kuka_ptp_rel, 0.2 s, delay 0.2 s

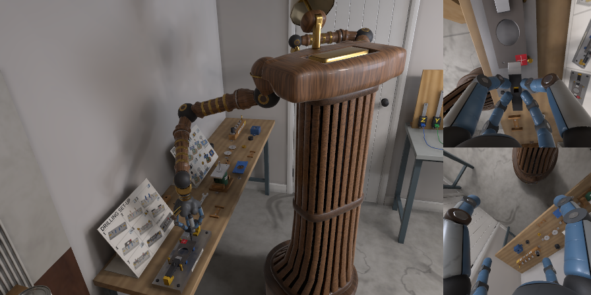R joints 62 104 -77 131 109 -90 25, 497 -229 532, 0 0 -100, 71 71 0, 195, tips 0 -110 179, 109 0 179, 0 109 179, -109 0 179. L joints 41 78 121 109 -67 -66 105, 61 725 103, 0 -1 -100, 13 99 -1, 28, tips 0 23 177, 26 -5 177, 3 -25 176, -21 4 176. Torso joints 527. Base. Camera -1193 1048 1195, 82 -35 -46, -43 -90 -8

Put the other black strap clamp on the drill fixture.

R: PTP_REL {A1 -0.02, A2 0.02, A3 0.03, A4 0.03, A5 0.02, A6 0.00, A7 0.05}
L: PTP_REL {A1 0.08, A2 -0.09, A3 -0.03, A4 -0.17, A5 -0.10, A6 0.07, A7 0.22}
L: GRIP(13.1)
